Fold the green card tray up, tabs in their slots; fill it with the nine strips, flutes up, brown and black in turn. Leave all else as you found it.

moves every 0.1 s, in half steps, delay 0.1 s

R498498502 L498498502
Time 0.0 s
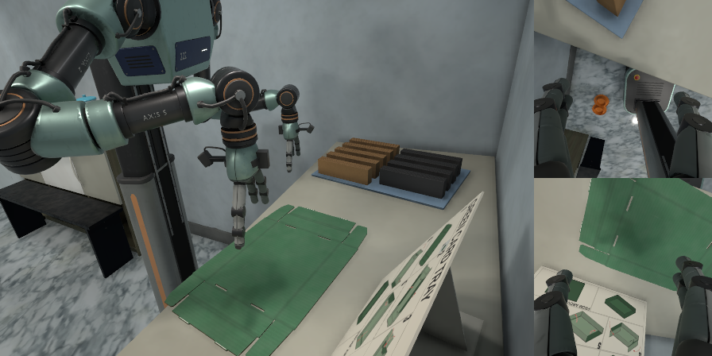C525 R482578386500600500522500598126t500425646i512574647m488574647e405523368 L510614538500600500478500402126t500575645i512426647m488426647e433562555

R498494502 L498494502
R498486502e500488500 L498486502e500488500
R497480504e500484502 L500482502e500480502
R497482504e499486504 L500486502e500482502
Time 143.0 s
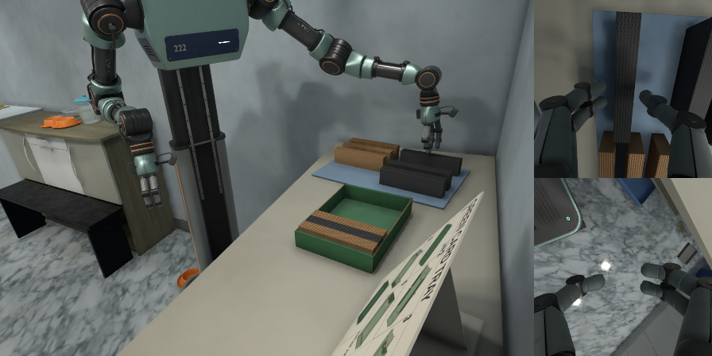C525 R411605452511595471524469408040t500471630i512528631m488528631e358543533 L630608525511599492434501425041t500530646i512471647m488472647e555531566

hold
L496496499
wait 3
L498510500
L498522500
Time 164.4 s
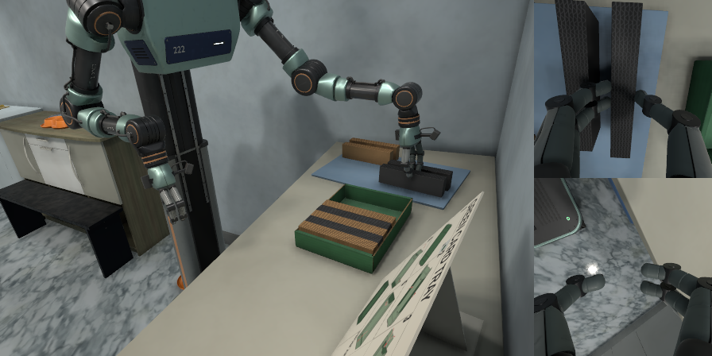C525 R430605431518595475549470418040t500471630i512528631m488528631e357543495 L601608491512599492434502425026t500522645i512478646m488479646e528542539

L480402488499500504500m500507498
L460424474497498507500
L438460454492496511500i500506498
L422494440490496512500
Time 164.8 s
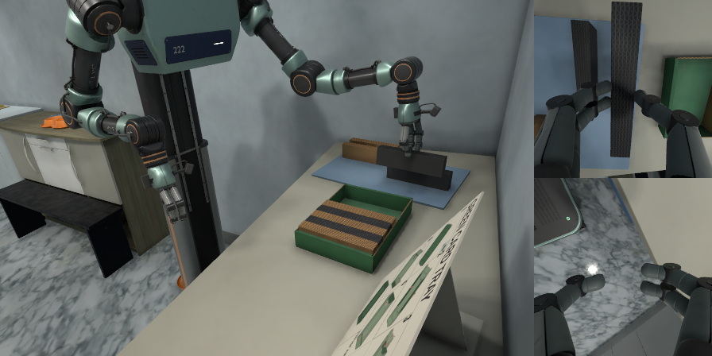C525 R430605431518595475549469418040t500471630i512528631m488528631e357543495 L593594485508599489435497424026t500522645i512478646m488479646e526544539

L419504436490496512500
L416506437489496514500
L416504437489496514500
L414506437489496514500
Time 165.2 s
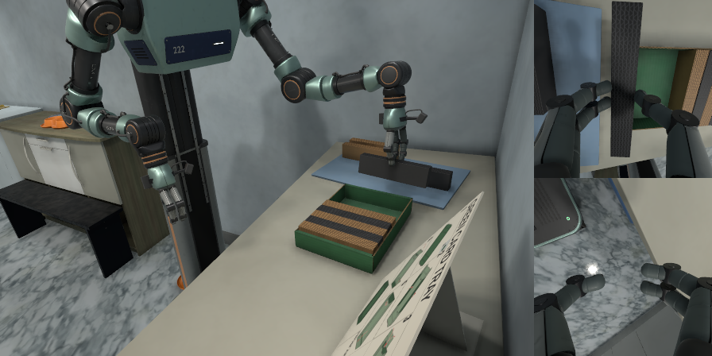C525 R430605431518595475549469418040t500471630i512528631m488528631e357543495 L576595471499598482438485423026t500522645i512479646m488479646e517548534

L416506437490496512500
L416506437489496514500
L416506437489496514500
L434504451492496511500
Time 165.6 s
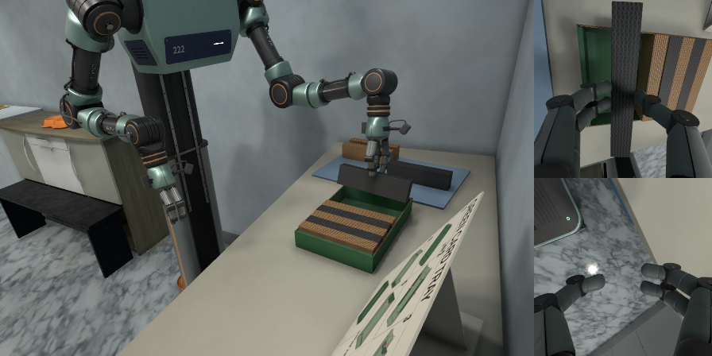C525 R430605431518595475549469418040t500471630i512528631m488528631e357543495 L559596458490596474443473422026t500522645i512479646m488479646e507550527

L466502475
L491498496
L501498504
hold
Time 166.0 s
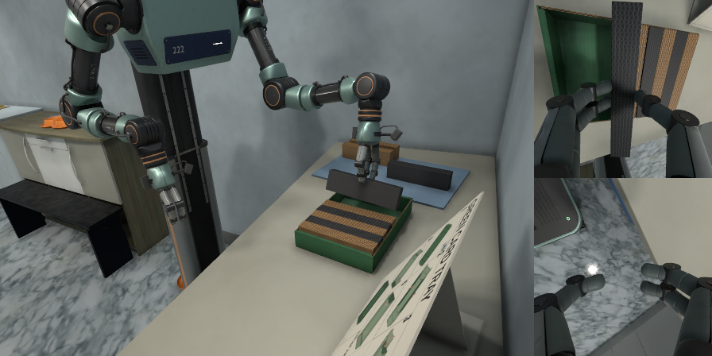C525 R429605431518595475549470418040t500471630i512528631m488528631e357543495 L554597454488595473444471422026t500522645i512479646m488479646e504550525

hold
L502512502498500500500
L502528502
L502534502498500500500
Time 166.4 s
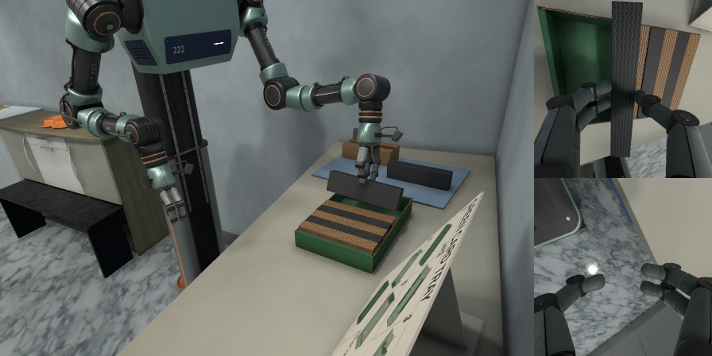C525 R429605431518595475549469418040t500471630i512528631m488528631e357543495 L555600455488595472444471422026t500522645i512479646m488479646e505551526

L502528500496500497500
L500530500497500495500
L498536502495500495500
L494540501493500493500
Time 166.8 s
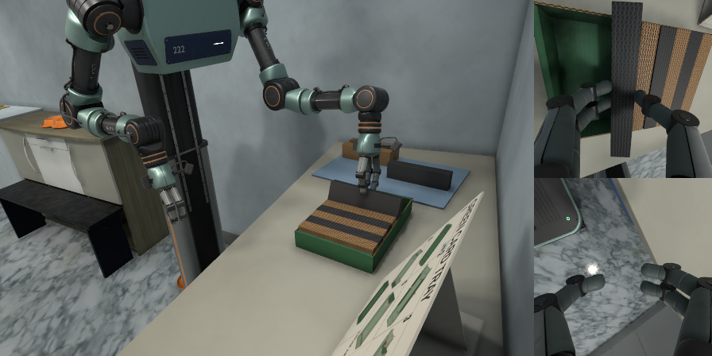C525 R430605431518595475549469418040t500471630i512528631m488528631e357543495 L555607454491595470443470423026t500522645i512479646m488479646e504551527

L491542502494500491500
L492534500
L494524499t500494498i500504499m500505499
L496508497t500498500i500501500m500502500
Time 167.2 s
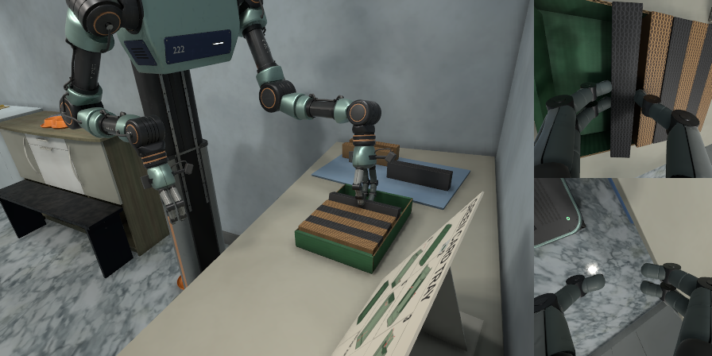C525 R429605431518595475549469418040t500471630i512528631m488528631e357543495 L554615454494594467442470424026t500522645i512479646m488479646e501553529

L496498497t500501500i500499500m500499500
L496492497t500502500i500498500m500498500
L494488497t500503500i500497500m500497500
L488484488t500504500i500496500m500496500
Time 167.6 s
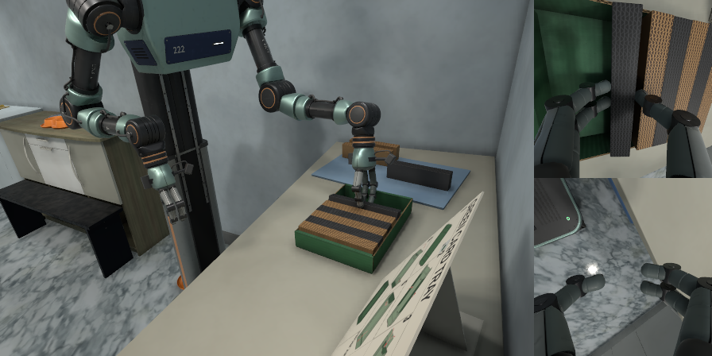C525 R430605431518595475549469418040t500471630i512528631m488528631e357543495 L553614453494594467442470424031t500524646i512476646m488477647e500553528

L483480481t500507500i500495500m500494500
L488470486
L496466499i500497500
L499476504t500501500
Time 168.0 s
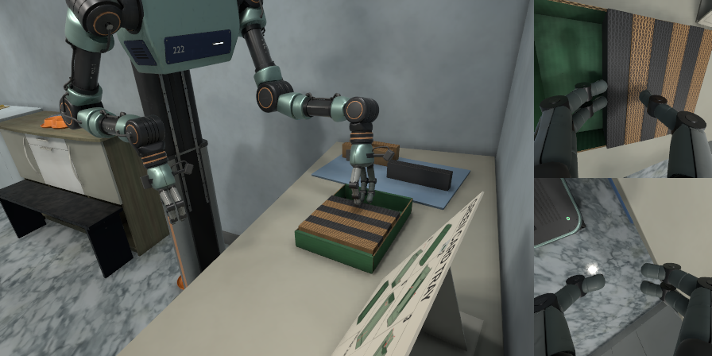C525 R429605431518595475549470418040t500471630i512528631m488528631e357543495 L551609450495594467442470424042t500531646i512472647m488471647e499552526

L499490504
L500496502
hold
L501494504
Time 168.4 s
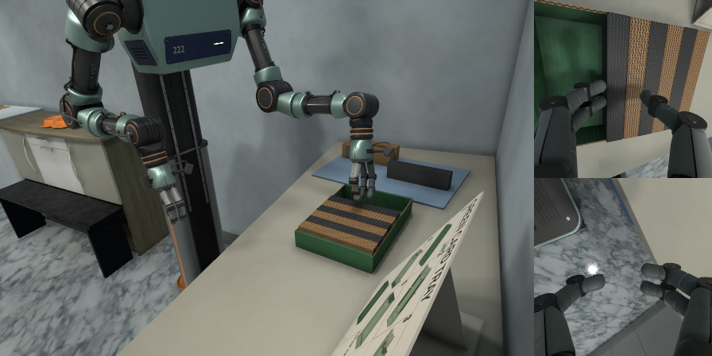C525 R430605431518595475549469418040t500471630i512528631m488528631e357543495 L551608451494594467442470424043t500531646i512471647m488471647e499552526

L509476526502502500500
L518458554506502501500
L529466583510502500500
L534486600510502500500
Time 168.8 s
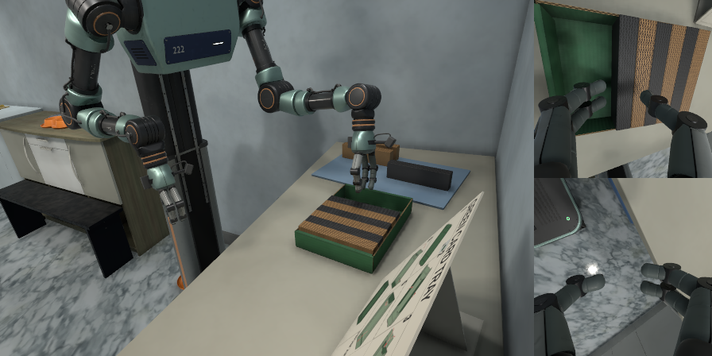C525 R429605431518595475549470418040t500471630i512528631m488528631e357543495 L555602460494596471441473424043t500531646i512471647m488471647e501554532

L537502605512504502500
L539502607512504502500
L537500607512504500500
L537500607512502500500
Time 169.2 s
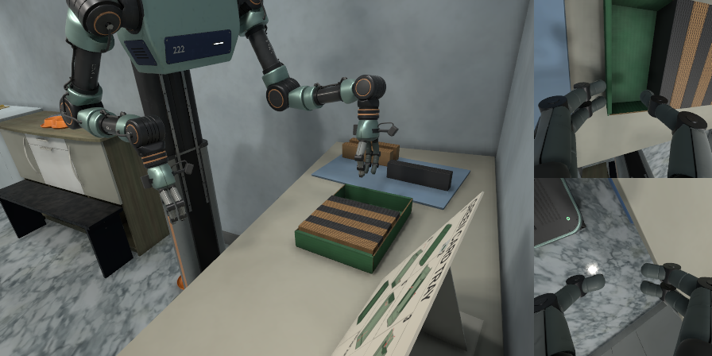C525 R430605431518595475549470418040t500471630i512528631m488528631e357543495 L563602482493598479440479423043t500531646i512471647m488471647e508555547

L537500605512502500500
L537500607512502500500t500499500m500501500
L536502609512504500500
L537500607512504502500
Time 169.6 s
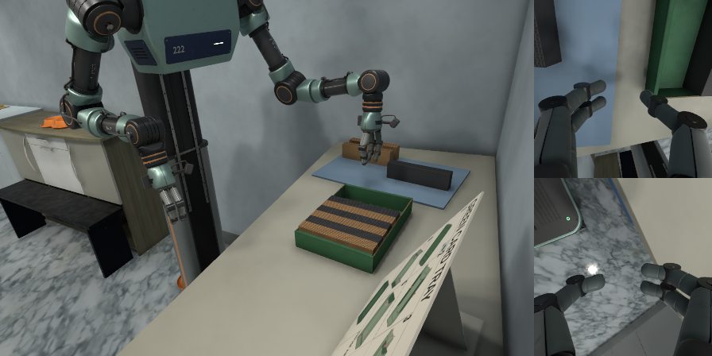C525 R430605431518595475549469418040t500471630i512528631m488528631e357543495 L571603504492599487438485423042t500530646i512471647m488471647e516552563

L537500607512504502500
L537500605512502500500
L537500607512502500500
L537500607512504500500i500501500
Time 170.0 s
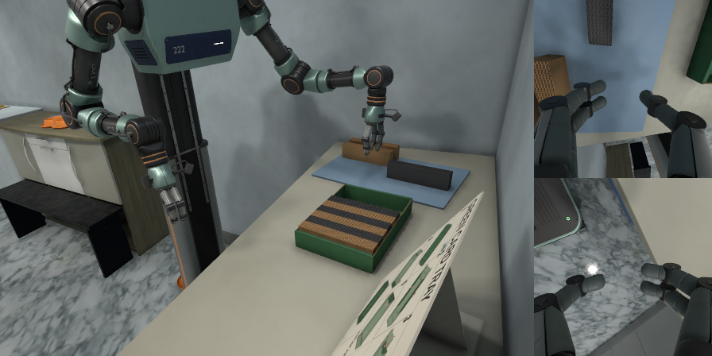C525 R430605431518595475549469418040t500471630i512528631m488528631e357543495 L579603526491600496437491423042t500530646i512471647m488471647e522545578

L537500607512504500500
L536500602510502500500
L536500602510502500500
L536502602512504500500
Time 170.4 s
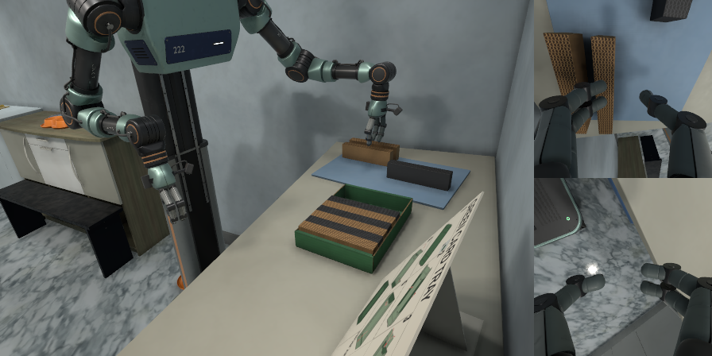C525 R430605431518595475549469418040t500471630i512528631m488528631e357543495 L586603546491600503435496424041t500530646i512472647m488471647e526539587

L531516593512504500500
L526526578510502500500
L514520543
L505506515
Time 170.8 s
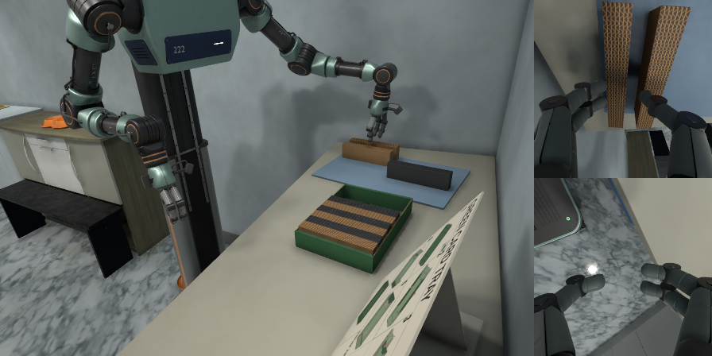C525 R430604432518595475549469418040t500471630i512528631m488528631e357543495 L593608565490599510434501425041t500530646i512472647m488471647e528533592

hold
hold
hold
hold
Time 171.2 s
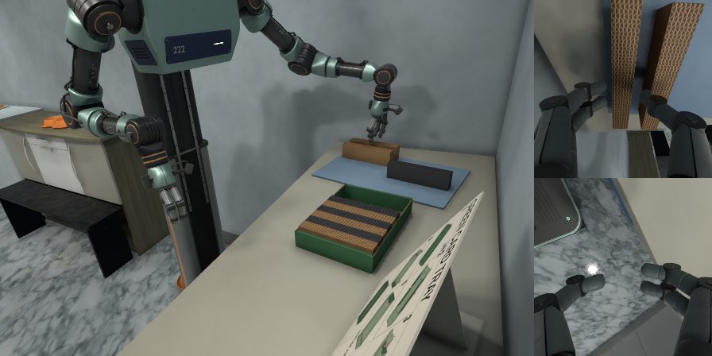C525 R430605431518595475549469418040t500471630i512528631m488528631e357543495 L593608565490599511434502425041t500530646i512472647m488471647e528533592

hold
L496498499
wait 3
L498510502
L499522504
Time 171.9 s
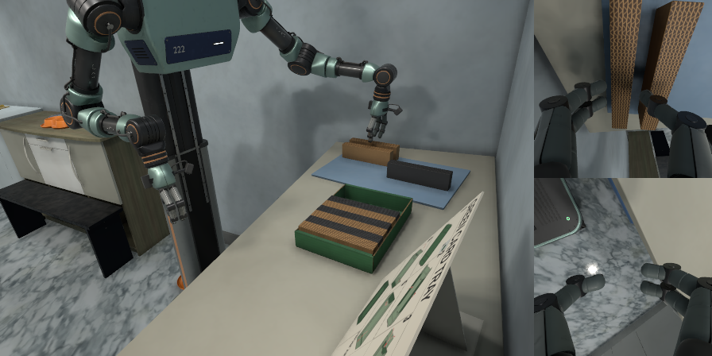C525 R430605431518595475549469418040t500471630i512528631m488528631e357543495 L593608565490599511434502425041t500530646i512472647m488471647e528534592

L498526502
L498522500t500495500i500504500m500505500
L498514500i500505500
L498506500t500495500i500505500m500505500
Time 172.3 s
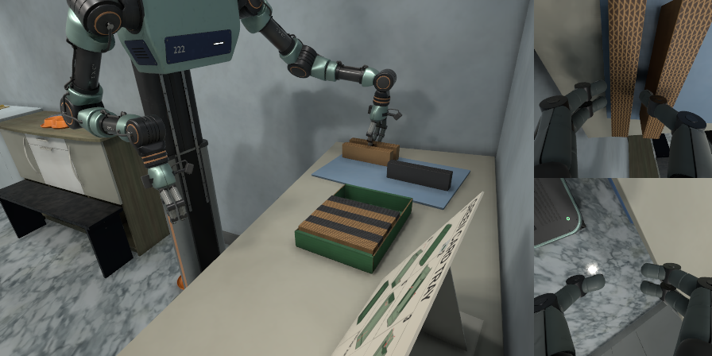C525 R430605431518595475549469418040t500471630i512528631m488528631e357543495 L593613565490599511434502425037t500527646i512473646m488474647e528536590

Lt500495500i500505500m500505500
Lt500498500i500501500m500502500
Lt500495498i500503499m500504499
L498490502t500492497i500506498m500506498
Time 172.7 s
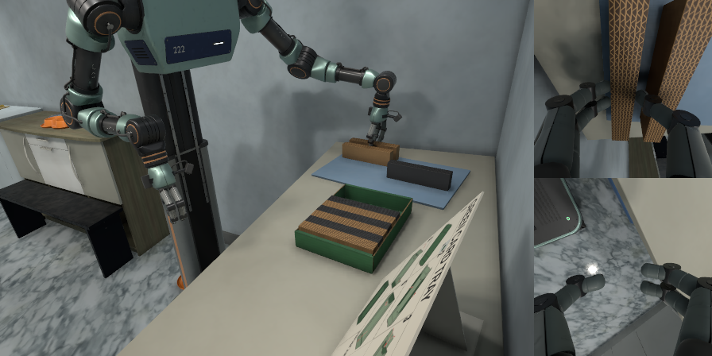C525 R430605431518595475549469418040t500471630i512528631m488528631e357543495 L593614565490599511434502425029t500523646i512477647m488478647e528536589

L498452502t500491497m500507498
L496410497i500507499m500507498
L491398482
L485410461497498504500
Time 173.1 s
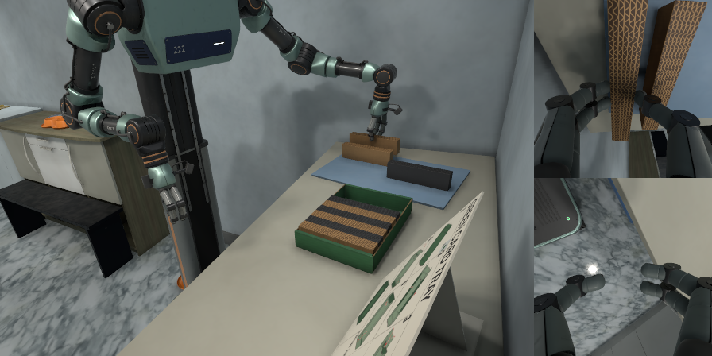C525 R430605431518595475549469418040t500471630i512528631m488528631e357543495 L593602565491599511434502425026t500522645i512478646m488478646e529530596

L477442430495498505500i500506498
L471478407495498507500
L465500394494498509500
L466502392494496509500
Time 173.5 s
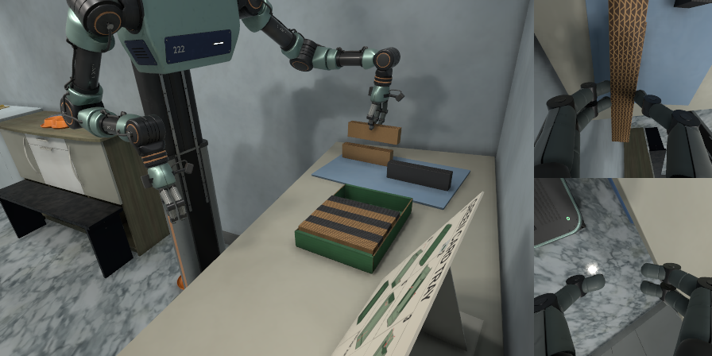C525 R430604432518595475549469418040t500471630i512528631m488528631e357543495 L588593550487599507435497424026t500522645i512479646m488479646e530535588

L464502391495498507500
L463502393495498507500
L463502393495498507500
L463502393493496507500
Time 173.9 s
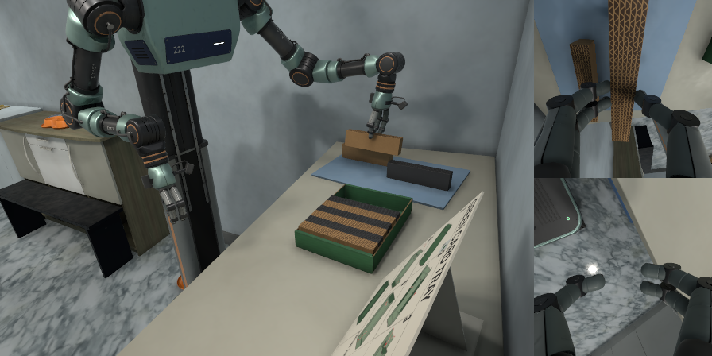C525 R430605431518595475549469418040t500471630i512528631m488528631e357543495 L581594527481598503437490423026t500522645i512479646m488479646e528544570

L465502394493496507500
L465504396495498507500
L464502398495498507500
L463502393493498507500
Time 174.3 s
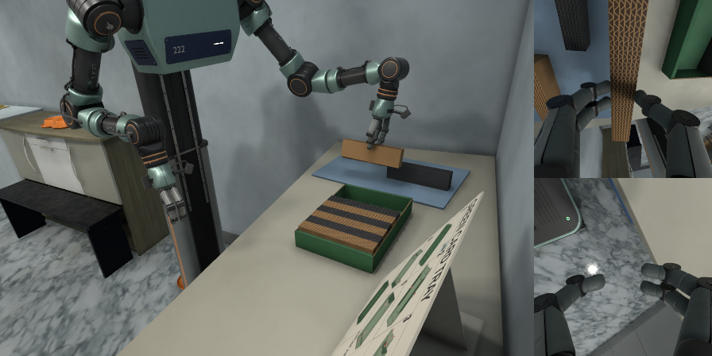C525 R430605431518595475549469418040t500471630i512528631m488528631e357543495 L573595504476597499439484423026t500522645i512479646m488479646e524547551

L465502396493498507500
L465502396493498507500
L464502398495498507500
L465502396495496507500
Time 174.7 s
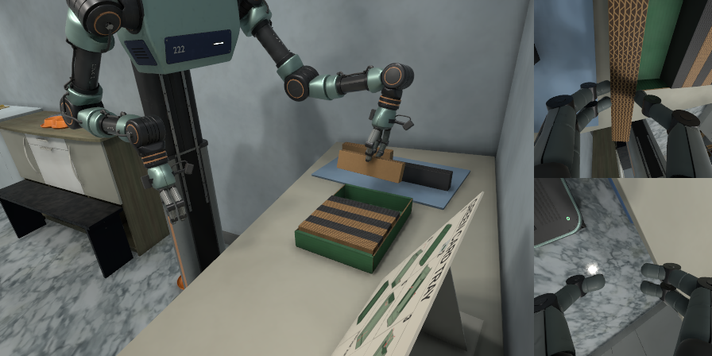C525 R430605431518595475549469418040t500471630i512528631m488528631e357543495 L566596482471595494441477423026t500522645i512479646m488479646e521545533

L467502396493496507500
L469502405493498505500
L479500439
L490498478
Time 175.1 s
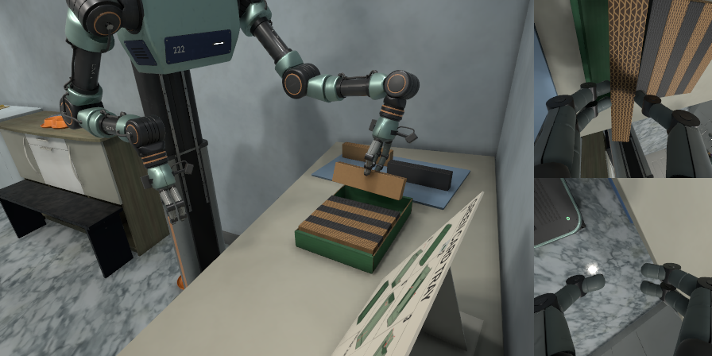C525 R430605431518595475549470418040t500471630i512528631m488528631e357543495 L560597461466594490444471423026t500522645i512479646m488479646e520540520

hold
hold
L499498504500500502500
L500500502
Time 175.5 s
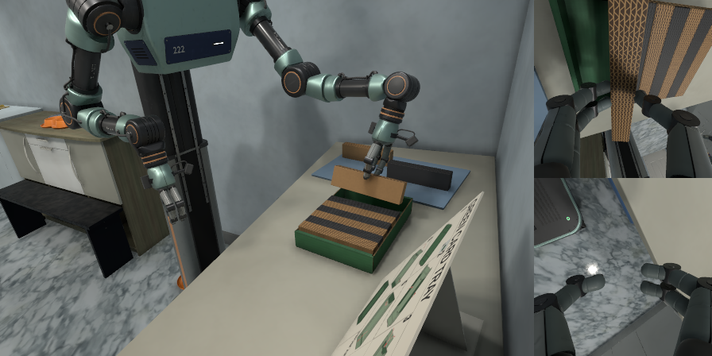C525 R430605431518595475549469418040t500471630i512528631m488528631e357543495 L559597460467594489444471423026t500522645i512479646m488479646e520540520

L502514502
L504528503
L504530503
L504528501
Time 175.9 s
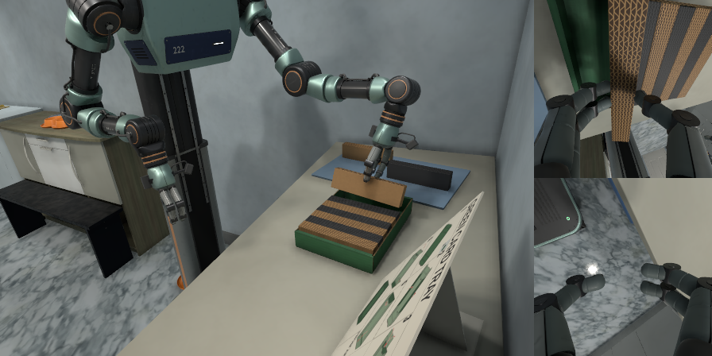C525 R430605431518595475549470418040t500471630i512528631m488528631e357543495 L560601460466593490444471423026t500522645i512479646m488479646e521539520

L502530500496500497500
L498536502495500493500
L491542502496500491500
L489542502494500491500
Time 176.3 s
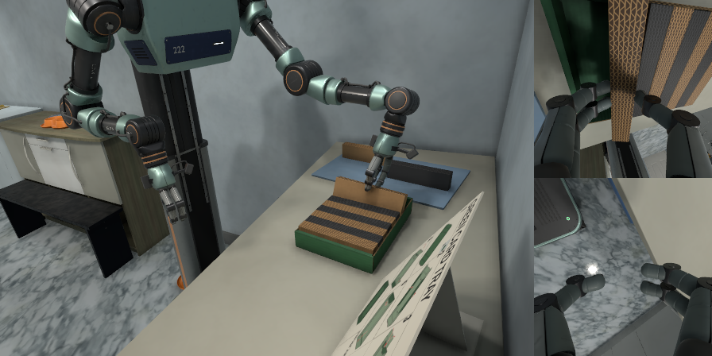C525 R430605431518595475549469418040t500471630i512528631m488528631e357543495 L560608460468594488443471423026t500522645i512479646m488479646e520540520

L490536500
L494524499t500495499i500505499m500505499
L497510495t500498500i500502500m500502500
L497500495t500501500i500499500m500499500
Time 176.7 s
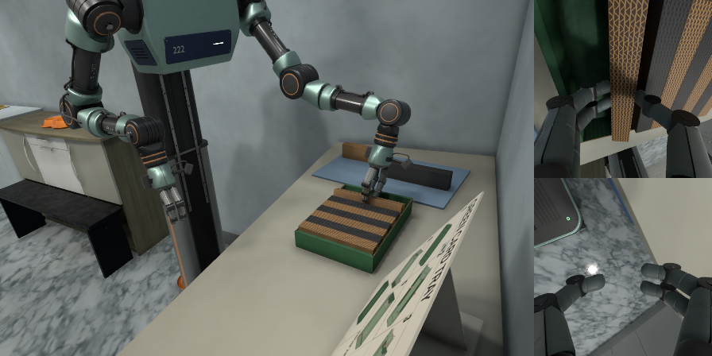C525 R429605431518595475549469418040t500471630i512528631m488528631e357543495 L559615460471595486442471424026t500522645i512479646m488479646e519541521

L496492497t500502500i500498500m500498500
L494486497t500503500i500496500m500496500
L486482487t500504500i500496500m500496500
L482478478t500507500i500495500m500494500
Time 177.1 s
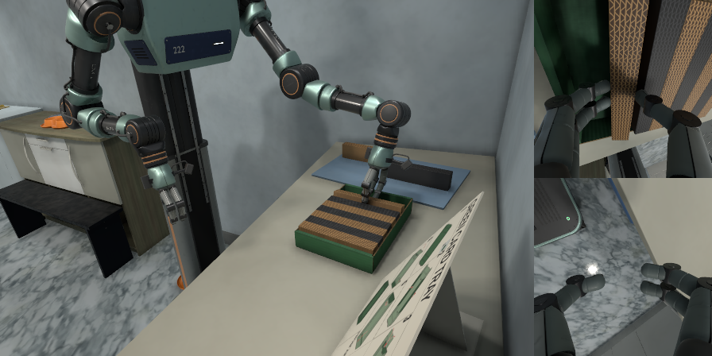C525 R430605431518595475549469418040t500471630i512528631m488528631e357543495 L558614459471595486442471424031t500524645i512476647m488476647e518541520

L486472487t500505500i500496500
L496464497i500497500
L499474504
hold
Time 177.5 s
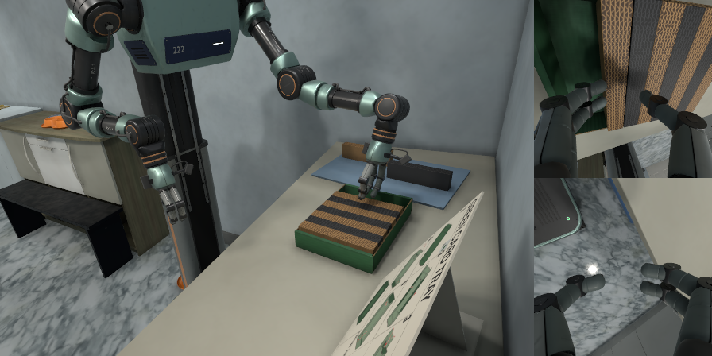C525 R429605431518595475549470418040t500471630i512528631m488528631e357543495 L556608456472595485442471424042t500530645i512471647m488471647e516542519

hold
hold
hold
hold
hold
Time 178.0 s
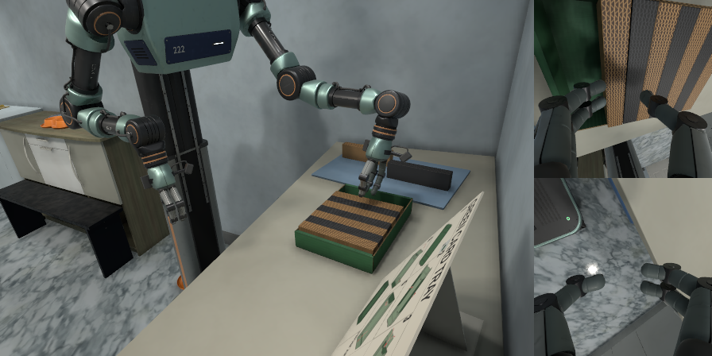C525 R430605431518595475549469418040t500471630i512528631m488528631e357543495 L556608456471595486442471424043t500530645i512471647m488470647e516542519

L499498504
hold
hold
hold
L517476516501500496500
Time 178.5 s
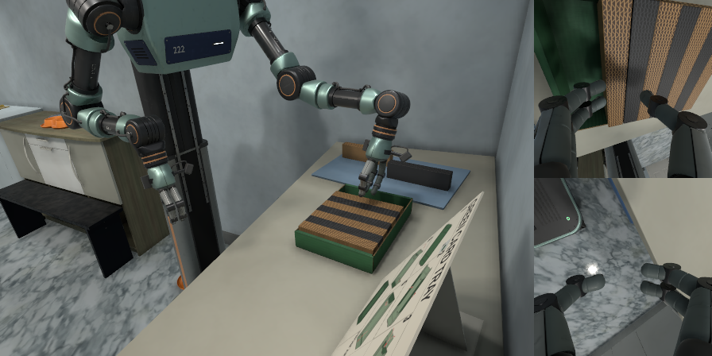C525 R430605431518595475549469418040t500471630i512528631m488528631e357543495 L556608456471595486442471424043t500530645i512471647m488470647e516542520

L538456534501500492500
L563464555503500486500
L575488567503502482500
L578502570503502482500
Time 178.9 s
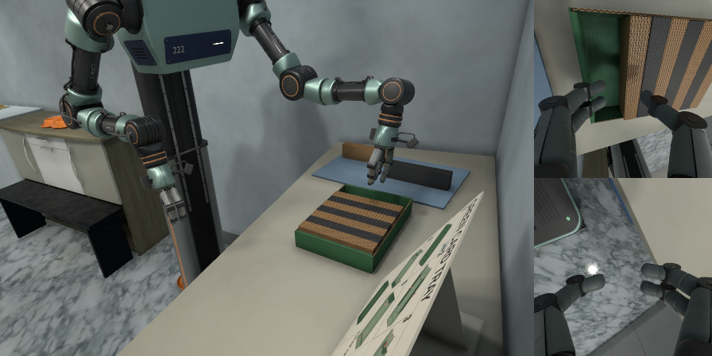C525 R429605431518595475549469418040t500471630i512528631m488528631e357543495 L568602466480597487440477424043t500530645i512471647m488470647e520543526

L580502570501502482500m500501500
L581502568501502482500
L579500568503502482500
L579500568504500480500
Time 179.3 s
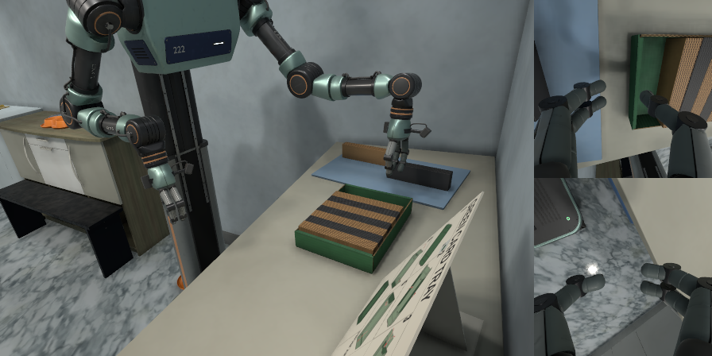C525 R430605431518595475549469418040t500471630i512528631m488528631e357543495 L585603480492599489436486424042t500530645i512471647m488471647e526542534

L578502570504500480500t500499500i500501500m500501500
L578502570503502482500
L579502568503502482500
L570516562501500482500
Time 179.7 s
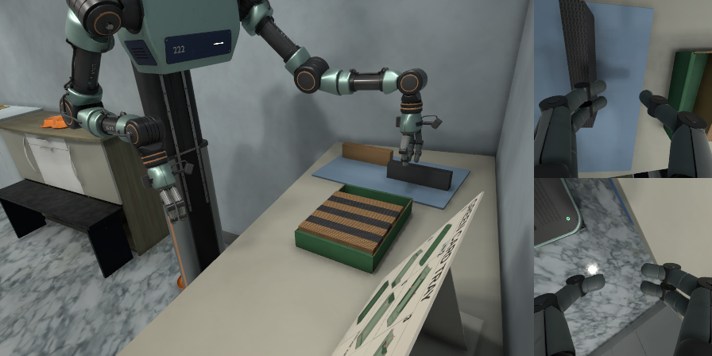C525 R430605431518595475549469418040t500471630i512528631m488528631e357543495 L602604494504600491434496425041t500529645i512471647m488472647e532540541

L558528550501500484500
L533522531
hold
hold
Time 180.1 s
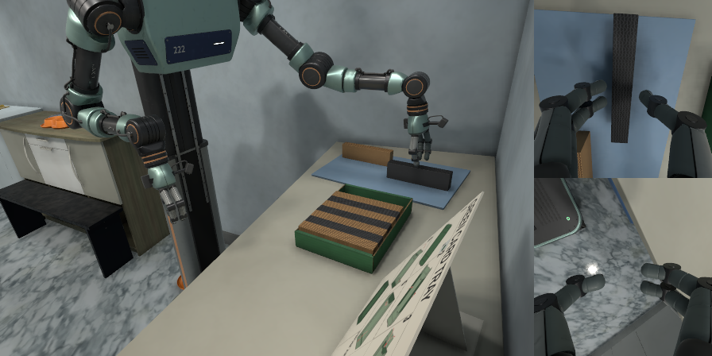C525 R430605431518595475549469418040t500471630i512528631m488528631e357543495 L611608501511599492434501425041t500529645i512472647m488472647e535538543

hold
hold
hold
L498510502
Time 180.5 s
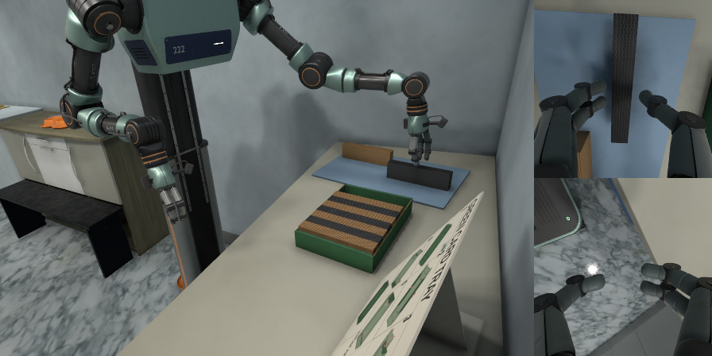C525 R430605431518595475549469418040t500471630i512528631m488528631e357543495 L610608501511599492434501425041t500529645i512472647m488472647e535538543

L498524502
L498526502
L498522502t500496500i500504500m500504500
L498514502t500495500i500505500m500505500
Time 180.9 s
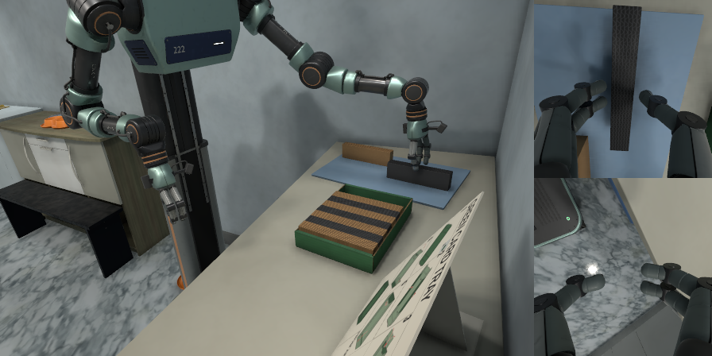C525 R430605431518595475549469418040t500471630i512528631m488528631e357543495 L610613502511599492434501425039t500529645i512472647m488473647e535537542

L498506500t500495500i500505500m500505500
Lt500495500i500505500m500505500
Lt500498500i500502500m500502500
Lt500495499i500504499m500504499
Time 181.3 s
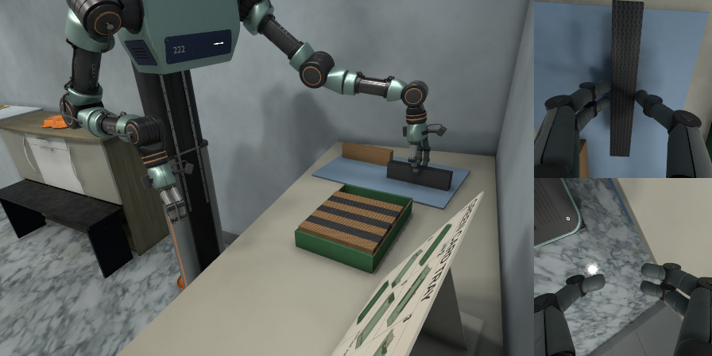C525 R430605431518595475549469418040t500471630i512528631m488528631e357543495 L610614501511599492434501425029t500523646i512477647m488478647e535537541

L498490502t500492497i500506498m500506498
L498454502t500492497m500507498
L498416500t500492497i500507498m500507498
L487400493
L471408482497498504500t500493498m500507498
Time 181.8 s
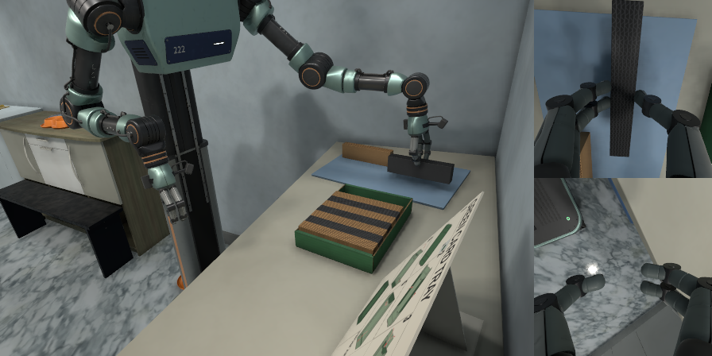C525 R430605431518595475549470418040t500471630i512528631m488528631e357543495 L610603501512599492434502425026t500522645i512478646m488479646e534539546

L446444463494498509500
L427480447494496511500
L414500437491496513500
L414504437491496513500
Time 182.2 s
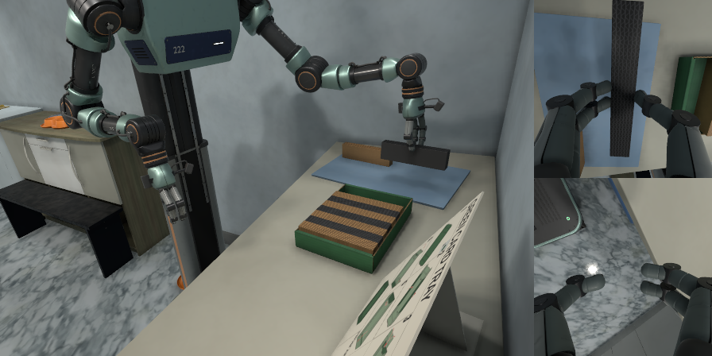C525 R430605431518595475549469418040t500471630i512528631m488528631e357543495 L598594493506599488436495423026t500522645i512479646m488479646e529543544

L416506439491496513500
L416506439491496513500
L414506439490496512500
L414506439490496512500
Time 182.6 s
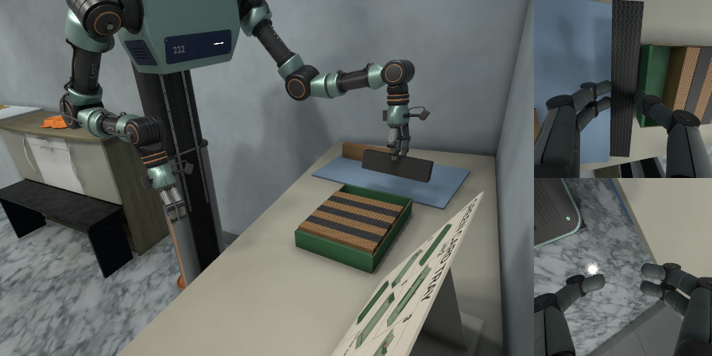C525 R430605431518595475549469418040t500471630i512528631m488528631e357543495 L581595479498598482439485422026t500522645i512479646m488479646e520548539

L416506439491496513500
L421504442491496513500
L446502463
L478500488497498504500
